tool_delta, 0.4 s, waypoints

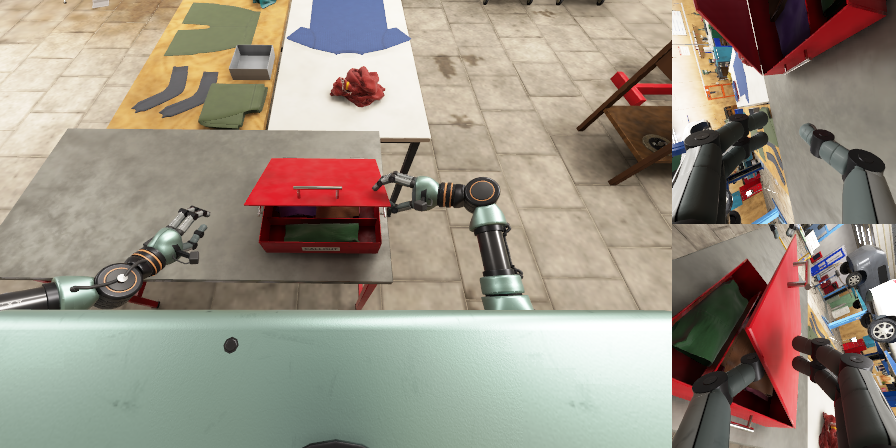R 118 554 376, -89 35 29, -15 -83 54, 17, tips 0 -18 146, 12 16 146, -12 16 146. L -354 581 301, 24 49 84, -25 86 -44, 32, tips 0 25 145, 12 -24 146, -12 -24 146. Base. Head 0 63. Camera 1637, 0 89 45, 100 0 0

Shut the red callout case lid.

R498460508501497483498t500502499i500500500m500500500 L500500500500500500501t500500500i500500500m500501500 B500500500 E500500
